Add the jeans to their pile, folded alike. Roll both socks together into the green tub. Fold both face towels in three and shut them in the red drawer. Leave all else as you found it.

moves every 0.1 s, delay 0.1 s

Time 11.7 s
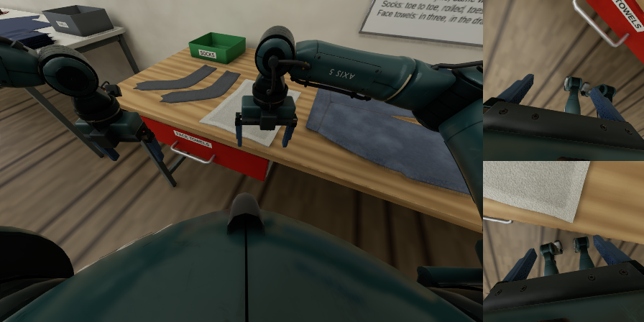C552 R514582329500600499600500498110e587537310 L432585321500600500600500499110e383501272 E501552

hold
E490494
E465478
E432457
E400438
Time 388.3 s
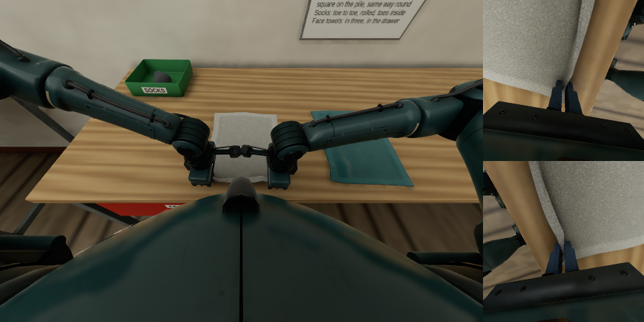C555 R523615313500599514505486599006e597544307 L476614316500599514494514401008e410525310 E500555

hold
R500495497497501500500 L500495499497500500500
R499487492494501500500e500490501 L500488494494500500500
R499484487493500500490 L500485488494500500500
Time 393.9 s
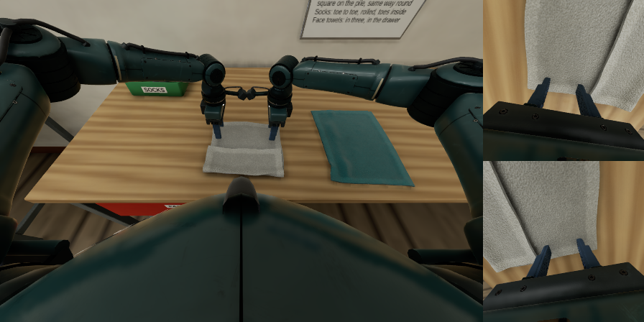C555 R527607359500600502506498600050e587541312 L480607362500600502494502400051e425530315 E500555

R501479519496500500500 L501480519496500500500
R501479520495500500500 L501480520494500501500
R500486513496500500500 L501486513
hold
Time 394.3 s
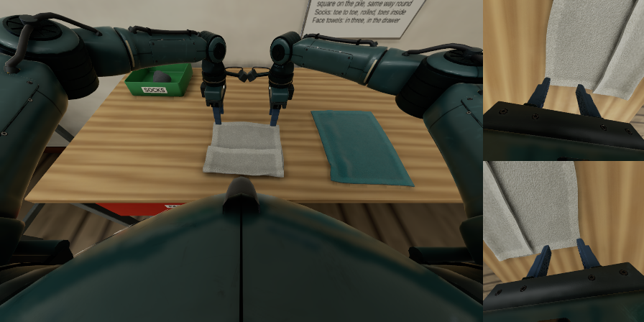C555 R528599367500600495506505600050e581538314 L481599370499600495494495400051e432529317 E500555

R500500500 L500500500500500500500
hold
hold
R501512505 L500511506
R501523510 L500523512
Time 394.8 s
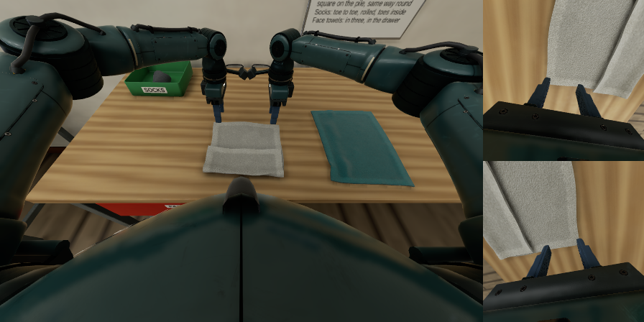C555 R528598367500600495506505600050e579537315 L481598371499600495494495400051e434529317 E500555

R500529513 L501529514
R500526513 L501527513
R500520507 L501520508
R500514502 L500514503
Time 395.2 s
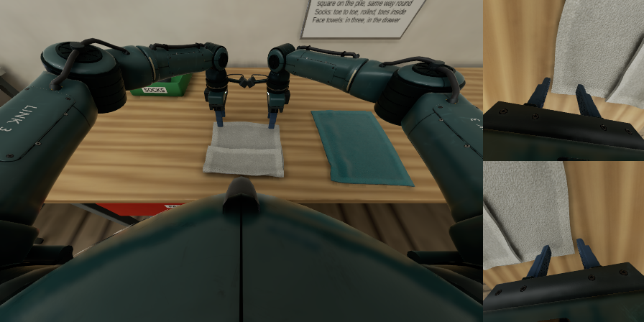C555 R528609372500600494506506600050e574543316 L481609376499600494494494400051e441538318 E500555

R501511500 L500511500
R500510500 L500510500
R500507500 L500507500
R500502500500500500487 L500503500500500500487
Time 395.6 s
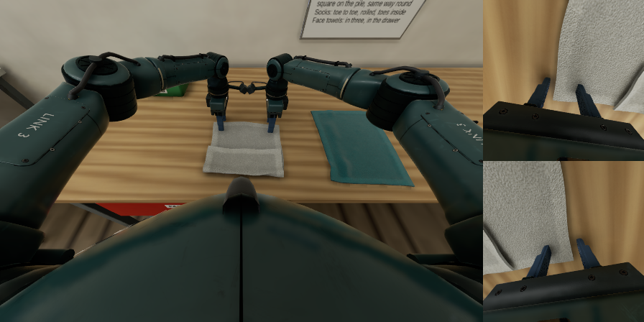C555 R528614372500600495506505600050e573546316 L481614377499600495494495400051e443541318 E500555

R500502498499500500500 L500503497499500500500
R499502495497500500474 L500503495497500500479
R499502493497500500500 L499503494497500500500
R499502493497500500462e501498500 L499503494497500500490e500498500
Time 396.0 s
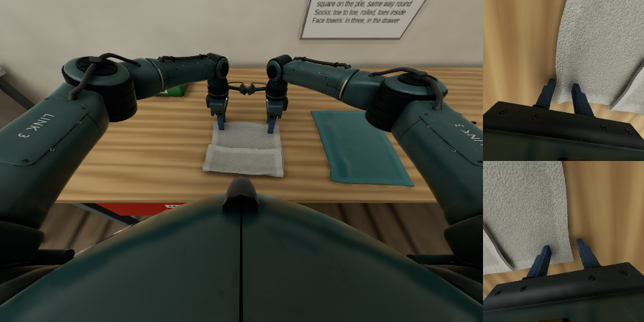C555 R528614371500600493506507600051e573547316 L481614375499600492494492400026e442542318 E500555

R499502492496500500500e501498499 L499503493497500500490
R499502491496500500460e501501500 L499503493497500500490
R499502492496500500490e501501499 L499503493497500500492
R500502493496500500490 L499503493497500501495
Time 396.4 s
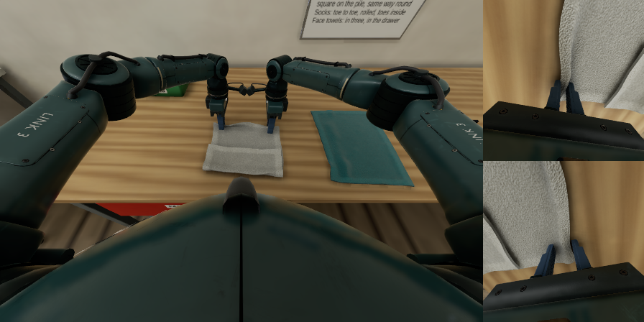C555 R528614369500599490506510599028e573546316 L481614373500599489494489401011e442541318 E500555

R500502496497500500490
R500502497499499500490 L500504497
R500502498499499500491
R500502500500500500493
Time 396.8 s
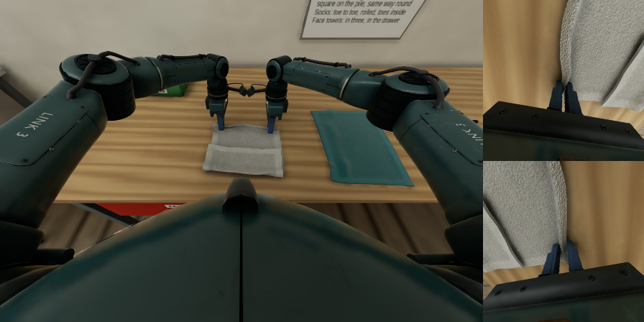C555 R527614367499599486506514599014e573546316 L481614372499599487494487401007e442541318 E500555

R500502501500501500495
hold
hold
R500492497503500500500 L500493496502500499500
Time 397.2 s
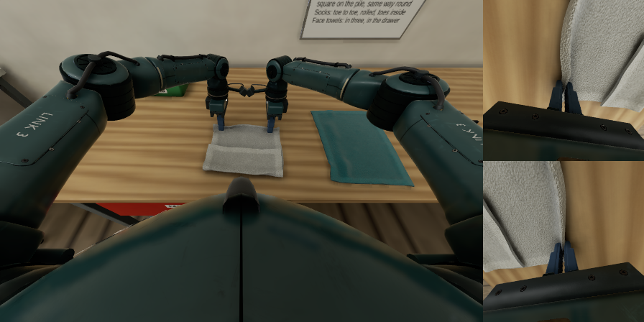C555 R527614367499599486506514599006e573546316 L481614372499599487494487401007e442541318 E500555

R499482494506500500500 L500483492505500499500
R499477489508500500500 L500477487507500500490
R498477484508500500500 L500477483508500500500
R498477482508500499500 L499477481508500499500e472473493
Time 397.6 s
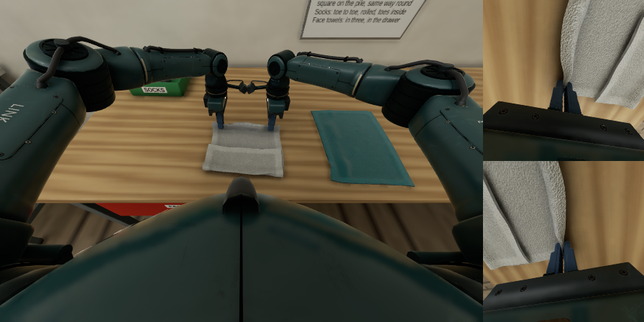C555 R527607363499600495506505600004e583541314 L481607367499600495494495400005e431532317 E500555

R498478480508500499500 L499478480508500499500e475472491
R498483478508500500500e518485493 L499483478508500499500
R499488476508500500500 L499488475508500500500
R498491474508500500500 L498491474508500500500
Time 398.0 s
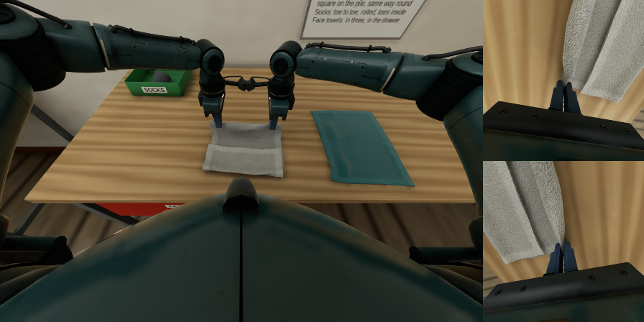C555 R526599354500600507506493600004e591535310 L480599358500600507494507400005e420521313 E500555

R498493474508500499500 L498493474508500500500
R498498474508500499500 L498498474507500499500
R499504474508500500500 L498505473508500499500
R498508474507500500500 L499508474508500500500
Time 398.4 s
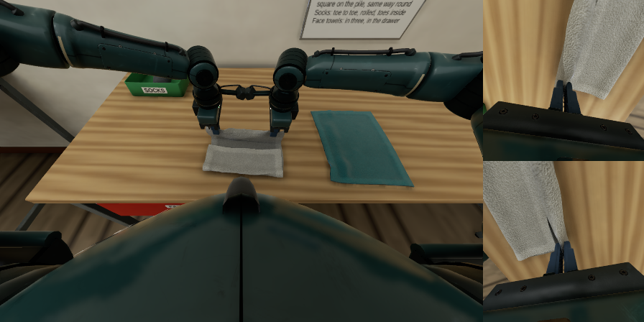C555 R526597344501598518506482598004e595534308 L480597349501598518494518402004e415518310 E500555

R498509475507500499500 L499509475508500500500
R499511477507500499500e501503499 L498511477507500500500
R499513480507500500500e502503499 L498513479507500499500e499500499
R500514481507500500500 L498514481507500499500
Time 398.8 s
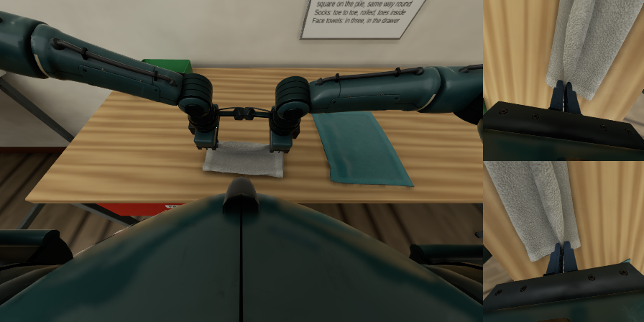C555 R525601334502596529506471596004e598535307 L479601338501596529494529404004e412516308 E500555

R500514482507500499500 L498513482507500500500
R499515483506500499500 L498515484506500500500
R499514487505499500500 L499514488505500500500
R500509493 L500509493
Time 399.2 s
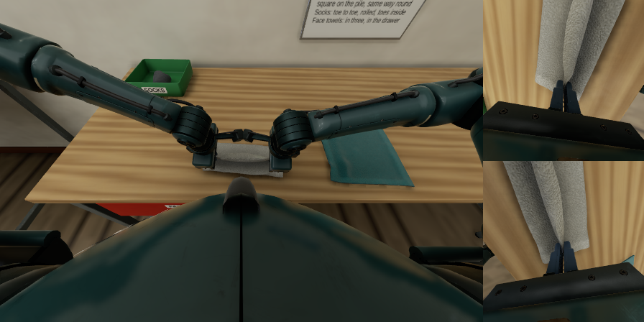C555 R525607325502592539505461592004e597540307 L478607329502592539495539408004e413520309 E500555

R501503498501500500500 L500503497501500500500
hold
hold
hold
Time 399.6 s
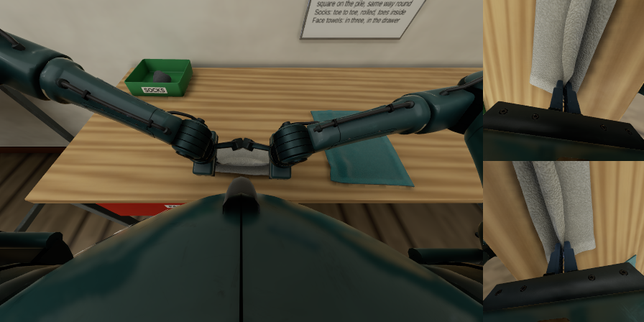C555 R525609324502591540505460591004e597540307 L478609328502591540495541409004e413520310 E500555

R498500500 L498500500
R496500499499500500510 L496500499499500500511
R497501496493500500500 L496500496493500500500
R499501493487500500521 L498500493487500501518
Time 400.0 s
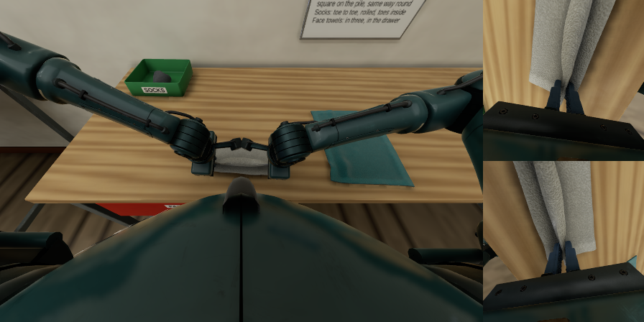C555 R524609324502592539505461592013e596540307 L477609328502592539495539408015e412520309 E500555

R500500491484500501500 L500499491484500501500
R499499490484500501516 L500499490484500501515
R499500488486500501500 L499500488486500501500
R499501486487500501509 L499502486487500501510
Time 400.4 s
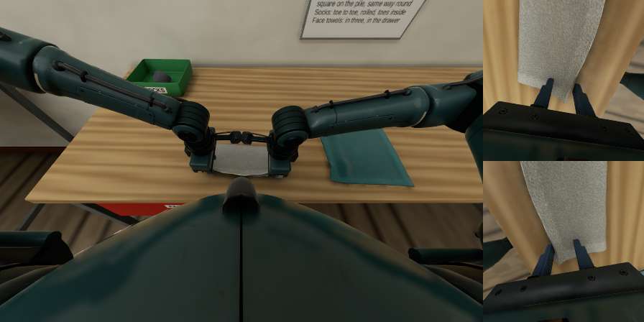C555 R524609320501598517505483598039e597540307 L477609324501598517494517402039e411519308 E500555

R500502484488500501500 L499502484488500501500e499500500
R499502484489500501500 L499501484489500500500
R499502483492500500500e498500501 L499501483492500500500
R499501482496500500500 L499501483
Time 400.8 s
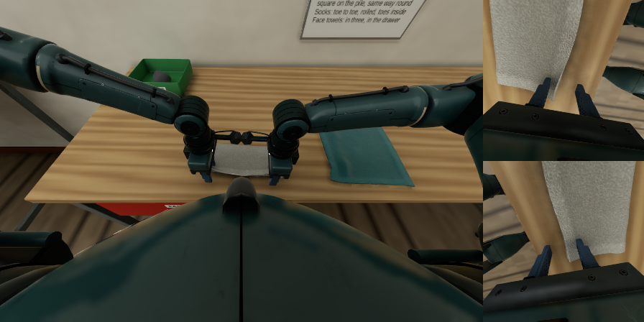C555 R523609312500600500506500600047e597540307 L476609316500600500494500400048e410520308 E500555

R499500482498500500500 L499501482498500501500
R499498483498500500503 L499497483498500501503
R499484488500500500500 L499484488500500500500
R499469495503500500500 L499469495503500499500e495480491
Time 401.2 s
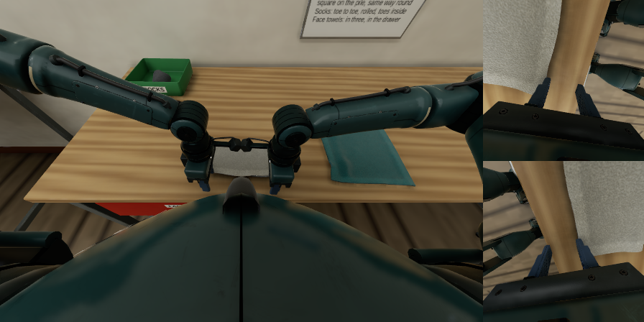C555 R523608306500600497506503600050e597540307 L476608310499600497494497400051e410519308 E500555

R500465502504500500500 L500466502504500500500e495478491
R501471506504500500500 L501471507504500500500e496482492
R501474509503500500500 L500475509503500500500e496486492
R500475509503500500500 L500476508503500500500
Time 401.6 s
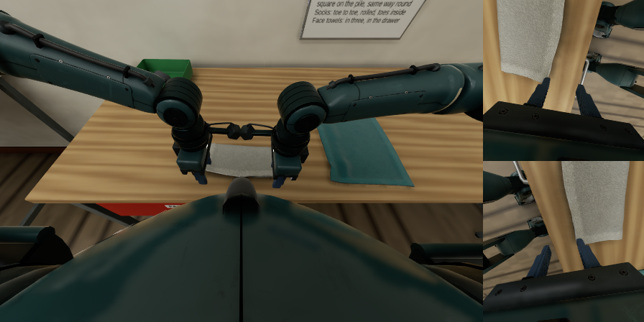C555 R523595307500600503506497600050e598533306 L476595311500600503494503400051e407512304 E500555

R500484505 L500485505
L501495502
R500500501
L500500500
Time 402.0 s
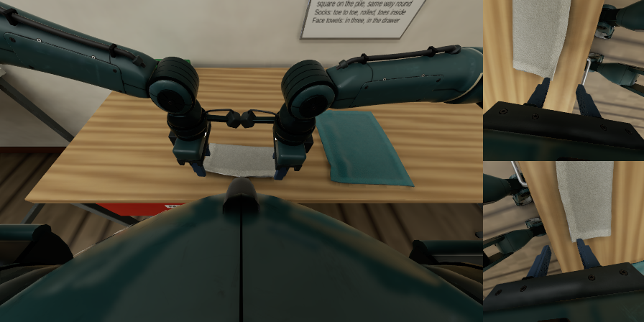C555 R523590309500600505505495600050e599530306 L476590313500600505494505400051e406509302 E500555

hold
B500498501
B500495501
B500492500
B501489499
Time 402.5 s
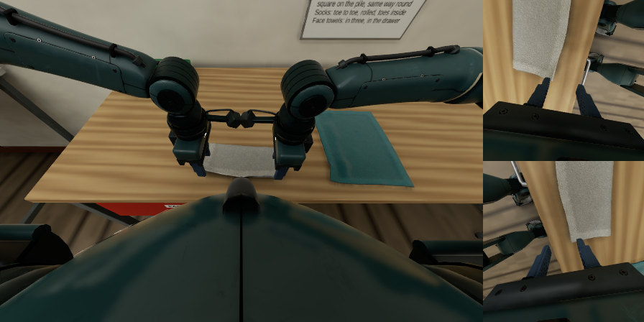C555 R523590309500600505505495600050e599530306 L476590313500600505494505400051e407509302 E500555

B501486500
B501483500
B500480500
B500477500
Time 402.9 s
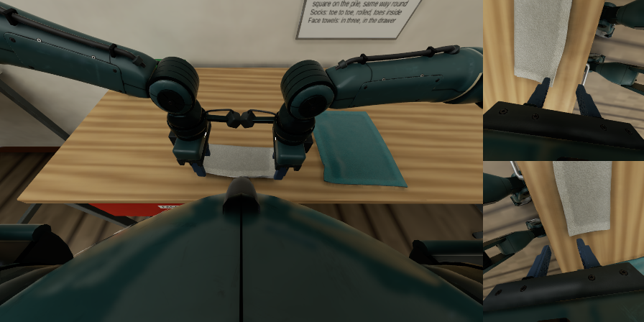C555 R523590309500600505505495600050e599530306 L476590313500600505494505400051e407509302 E500555

B501474500
B501472500
B501470500
B501468500
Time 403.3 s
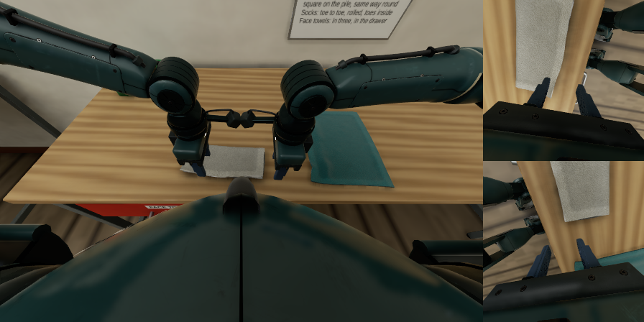C555 R523590309500600505505495600050e599530306 L476590313500600505494505400051e407509302 E500555

B501466499
B501464499
B501463500
B501462500
